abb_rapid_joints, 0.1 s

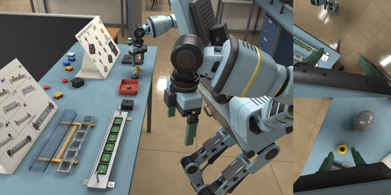R joints 72 118 -49 110 -72 77 -113, 308 -596 910, 1 -1 -100, 93 37 1, 54. L joints 16 136 41 90 -45 103 -151, 440 345 1174, 0 0 -100, 0 100 0, 110. Torso joints 326. Base. Camera 679 820 1604, -25 -80 -55, -96 28 1
T_ROB_R: MoveAbsJ [72.3,118.0,-49.4,110.2,-72.2,77.0,-113.4], vmax, fine, tool0;
T_ROB_R: g_MoveTo 54.3;
T_ROB_L: MoveAbsJ [15.8,135.9,41.1,90.1,-45.1,102.7,-150.9], vmax, fine, tool0;
T_ROB_L: g_MoveTo 110.0;
Set_torso [326.1];
Set_base [0.0,0.0,0.0];

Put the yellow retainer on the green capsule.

T_ROB_R: MoveAbsJ [72.3,117.9,-49.6,110.2,-72.3,76.8,-113.5], vmax, fine, tool0;
